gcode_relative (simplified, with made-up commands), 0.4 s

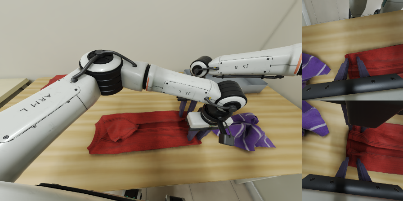R 496 -113 17, -3 -1 -100, -22 98 0, 32. L 373 -144 17, 5 1 -100, -22 98 -1, 31. Base. Head 9 46. Camera 149 12 449, 69 10 -72, 15 -99 0

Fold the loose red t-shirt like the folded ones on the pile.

T1 G91 G1 X0.8 Y0.2 Z0.1 A-0.1 B-0.3 C0.0 S27.0
T2 G91 G1 X-0.3 Y-0.5 Z0.0 A-0.1 B-0.1 C0.0 S27.3
